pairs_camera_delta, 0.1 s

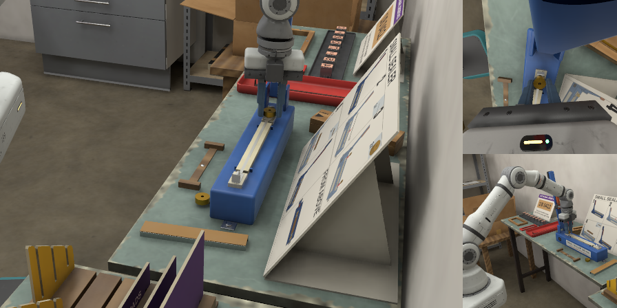R 77 -88 1240, -5 88 48, 100 4 1, 25. Base. Camera 592, 4 -88 -47

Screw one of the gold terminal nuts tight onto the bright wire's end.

position x=-3 y=+0 z=+1 rotation rx=-1.7 ry=+28.6 rz=+15.5 grip=-5 | base forward=+0 left=+0 turn_left=+0.0
